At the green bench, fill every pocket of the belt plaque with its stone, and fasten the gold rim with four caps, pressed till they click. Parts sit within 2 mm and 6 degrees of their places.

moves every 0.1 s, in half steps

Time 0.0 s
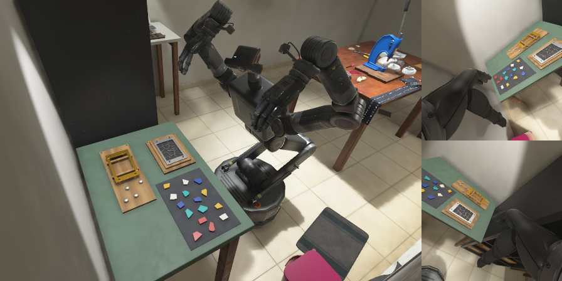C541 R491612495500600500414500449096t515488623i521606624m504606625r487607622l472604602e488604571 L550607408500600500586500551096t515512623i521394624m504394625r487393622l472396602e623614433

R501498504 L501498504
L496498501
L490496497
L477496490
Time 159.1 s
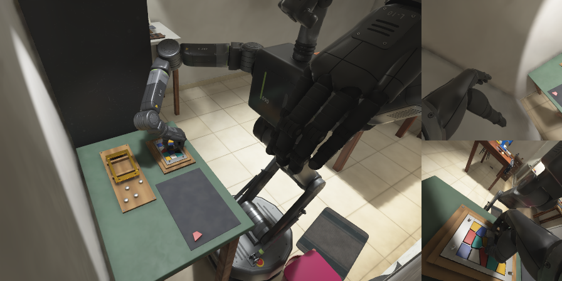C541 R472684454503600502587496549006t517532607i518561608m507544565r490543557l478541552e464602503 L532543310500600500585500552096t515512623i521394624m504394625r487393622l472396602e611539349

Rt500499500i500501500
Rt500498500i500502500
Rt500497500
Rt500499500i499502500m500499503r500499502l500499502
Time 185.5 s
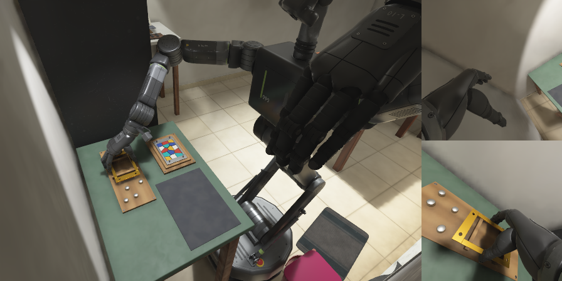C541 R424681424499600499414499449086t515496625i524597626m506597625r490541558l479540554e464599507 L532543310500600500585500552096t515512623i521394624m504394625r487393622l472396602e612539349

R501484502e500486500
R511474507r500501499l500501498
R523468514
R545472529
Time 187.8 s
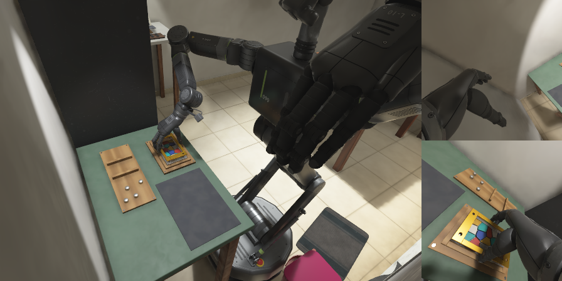C541 R467677450499600499414499449085t515496625i524597626m506597625r490543556l478541551e471598534 L532543310500600500585500552096t515512623i521394624m504394625r487393622l472396602e612539349

hold
R500498500
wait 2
R500498502500502500500
R500500502t501514502i499491501
R500502502
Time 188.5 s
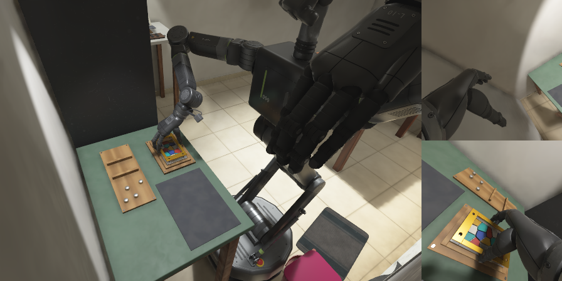C541 R466677450499600499414499449085t515496625i524597626m506597625r490543556l478541551e471598534 L532543310500600500585500552096t515512623i521394624m504394625r487393622l472396602e612539349

R502504500
R502506500
R500506500
R500506502
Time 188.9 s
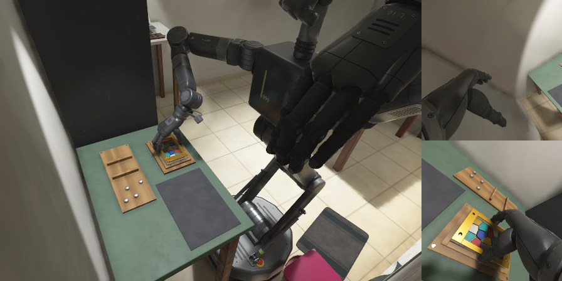C541 R466678450499600499414499449085t515496625i523596626m506596625r490543556l478541551e471599534 L532543310500600500585500552096t515512623i521394624m504394625r487393622l472396602e612539349

R501506502
R502508500
R500508500
hold
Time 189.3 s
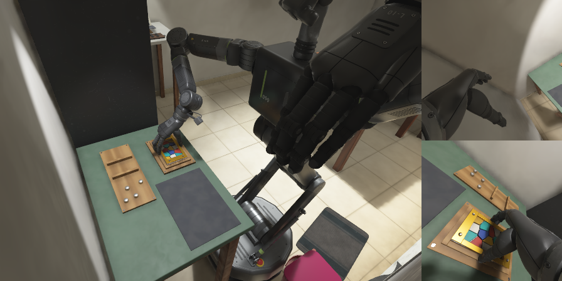C541 R466680450499600499414499449085t515495625i523596626m506596625r490543556l478541551e471600533 L532543310500600500585500552096t515512623i521394624m504394625r487393622l472396602e612539349

hold
hold
Rt500508501i500496500m500496500
Rt499500500i500499500m500499500
Rt500499500i500501500m500501500
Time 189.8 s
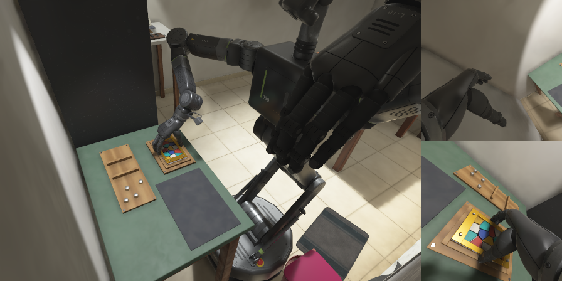C541 R466680450499600499414499449087t515495625i523596625m506596625r490543556l478541551e471600533 L532543310500600500585500552096t515512623i521394624m504394625r487393622l472396602e612539349

Rt500499500i500502500m500502500
Rt501499500i500503500m500503500
Rt500498499i500503500m500503500
Rt500497499i500505500m500507500r500500503l500499503
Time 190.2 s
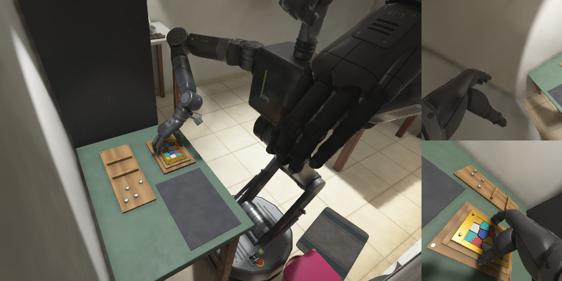C541 R466680450499600499414499449093t515492624i524600625m506600626r490543556l478541551e471600533 L533543310500600500585500552096t515512623i521394624m504394625r487393622l472396602e612539349

Rt500497499i500505499r500499504
Ri500504499r500498507l501498506
hold
Rt500499500r500501504l500500503
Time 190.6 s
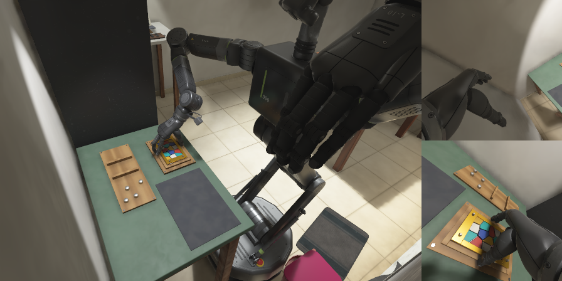C541 R466680450499600499414499449096t515490623i523602626m506605626r490541563l478539557e471600533 L532543310500600500585500552096t515512623i521394624m504394625r487393622l472396602e612539349

Rt500499500r500500502l500500502
Rr500500502
Rr500499502
R502496500l501500501
R502490500l501500501
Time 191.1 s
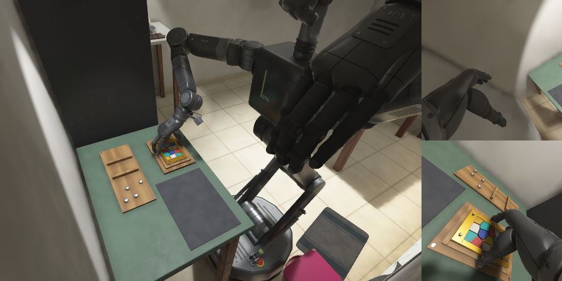C541 R467680450499600499414499449096t515489623i523602625m506605626r490541565l478539559e471600533 L532543310500600500585500552096t515512623i521394624m504394625r487393622l472396602e612539349

R500478500
R500466502
R500464502
R500474502
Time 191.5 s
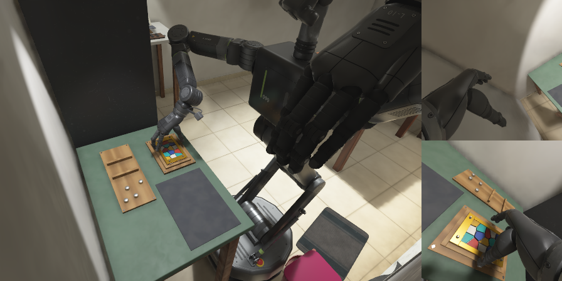C541 R466674450499600499414499449096t515489623i523602625m506605626r490541566l479539559e471597535 L533543310500600500585500552096t515512623i521394624m504394625r487393622l472396602e612539349

R500484500
hold
hold
hold
Ri500503499m500499500
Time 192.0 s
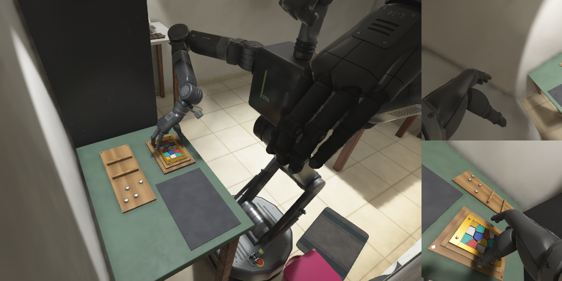C541 R466673450499600499414499449096t515489623i523602625m506605626r490541566l479539559e472597535 L532543310500600500585500552096t515512623i521394624m504394625r487393622l472396602e612539349

Ri498503499m499485500
Rt500499500i495503499m498456486
Ri493502499m499443462
Ri494501499m501457454
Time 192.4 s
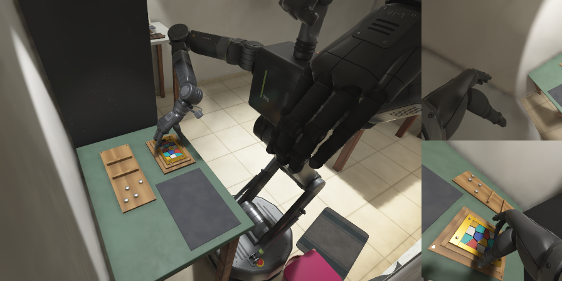C541 R466673450499600499414499449076t515488623i518605624m505553602r490541566l479539559e472597535 L533543310500600500585500552096t515512623i521394624m504394625r487393622l472396602e612539349

Rm501480466
hold
Rm500498493
Rm500500495
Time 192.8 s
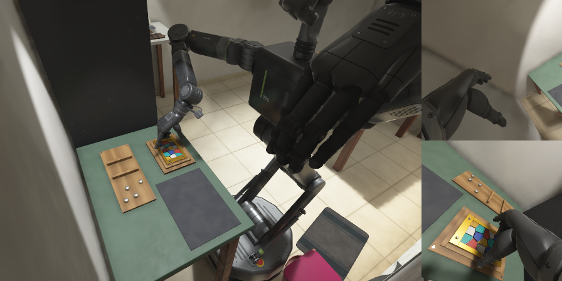C541 R466673450499600499414499449070t515488623i516603625m506543578r490541566l479539559e472597535 L533543310500600500585500552096t515512623i521394624m504394625r487393622l472396602e612539349

hold
R500498500t500508501i500496501
R499498498500500502500t500514501i500491501
R494498490499500504500t500515500i500488501
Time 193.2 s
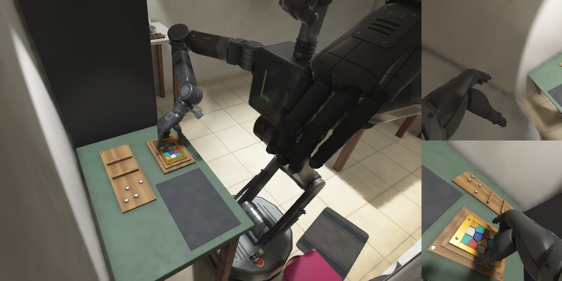C541 R466673449498600499414498449056t515498624i516594627m506544574r490541566l479539559e472597535 L533543311500600500585500552096t515512623i521394624m504394625r487393622l472396602e612539349

R489498477t500512495
R482498463t500511488
R477500451t500512484i499495491e481494450
R472500446t501509487i500492486e481494448
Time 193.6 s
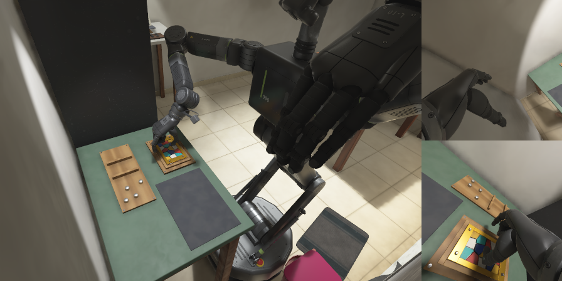C541 R462673441497600499414497449036t516514611i515586623m506544574r490541566l479539559e469596528 L532543310500600500585500552096t515512623i521394624m504394625r487393622l472396602e612539349

R472498444t501511492i501490482e483494449
R472496444t501510497i501491488e485492449
R472498446t501511499i501490495
R472498446t501509500i501490499
